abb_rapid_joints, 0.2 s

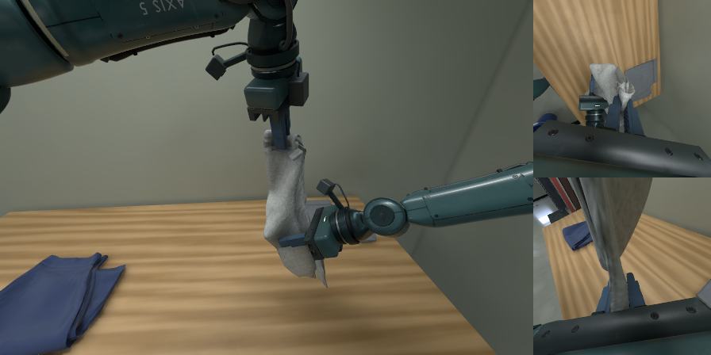R joints -53 134 36 123 144 0 137, 459 -80 1016, 40 73 -55, 87 -48 -1, 18. L joints 126 6 -90 73 -70 87 130, 476 -65 1241, 33 -18 -93, 81 -46 37, 8. Torso joints 394. Base. Head -5 28. Camera 120 -7 1351, 88 -7 -46, -8 -100 0
T_ROB_R: MoveAbsJ [-52.7,133.9,36.2,122.5,144.1,-0.2,136.9], vmax, fine, tool0;
T_ROB_R: g_MoveTo 17.7;
T_ROB_L: MoveAbsJ [126.5,5.8,-90.1,73.0,-70.4,86.9,130.3], vmax, fine, tool0;
T_ROB_L: g_MoveTo 8.3;
Set_torso [394.4];
Set_base [0.0,0.0,0.0];
Set_head [-4.6,27.6];

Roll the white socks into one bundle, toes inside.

T_ROB_L: MoveAbsJ [126.9,6.5,-89.7,72.7,-70.4,87.0,129.7], vmax, fine, tool0;
T_ROB_L: g_MoveTo 5.0;
Set_base [0.0,0.1,0.0];
